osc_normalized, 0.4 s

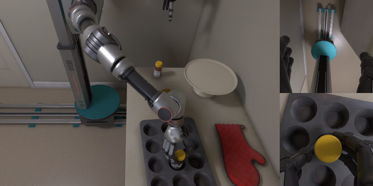R 511 -889 987, 17 -51 -85, -93 -36 2, 39, tips 0 -26 144, 23 19 145, 0 31 147, -23 24 147. L 558 -4 1144, 0 0 -100, 0 -100 0, 126, tips 0 76 145, 23 -74 147, 0 -74 147, -23 -74 147. Base. Camera 315 -1198 1713, 5 66 -75, 100 -3 4

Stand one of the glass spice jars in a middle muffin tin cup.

[0.002, 0.001, 0.086, -0.004, 0.001, 0.019, 0.06, 0.000, -0.084, 0.003, 0.000, 0.115, 0.006, 0.000, 0.070, 0.001, 0.000, 0.088, 0.000, 0.000, 0.000, 0.000, 0.000, 0.000, 0.000, -1.00, 0.000, 0.000, 0.000, 0.000, 0.000, 0.000, 0.000, 0.000, 0.000, 0.000, 0.000, 0.000, 0.000, 0.000, 0.000]
